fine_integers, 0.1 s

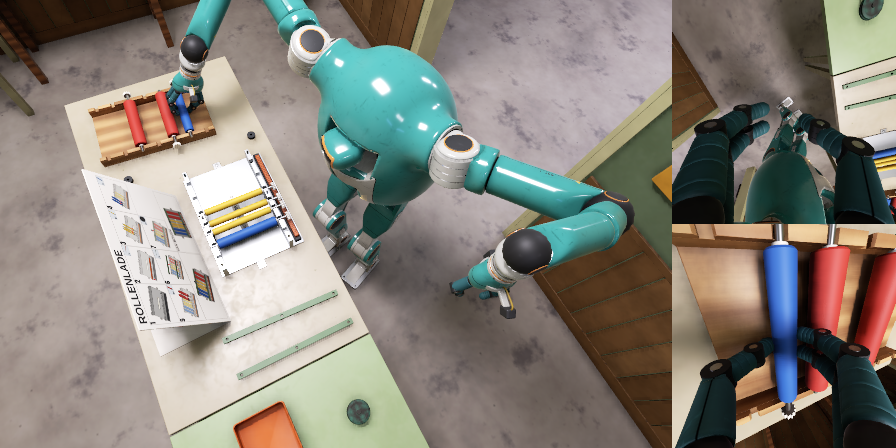R 292 -553 38, 34 -16 -93, 85 -37 38, 22, tips 0 -19 145, 12 20 146, -12 20 147. L 255 448 310, 1 0 -100, 76 -65 1, 32, tips 0 25 145, 12 -24 147, -12 -24 147. Base. Camera 655 359 1147, -34 -24 -91, -68 73 7
29209,-55295,3832,23490,15282,2928,2173,0,-1852,14511,1152,2035,14629,-1151,2027,14661,25450,44784,30999,28468,13129,72,3165,0,2488,14531,1152,-2387,14690,-1151,-2387,14690,0,0,0

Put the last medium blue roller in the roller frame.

29209,-55295,4132,23486,15283,2930,707,0,126,13636,1152,426,14096,-1151,247,14023,25454,44784,30995,28469,13128,71,3150,0,2473,14554,1151,-2351,14697,-1151,-2352,14697,-2,-11,1
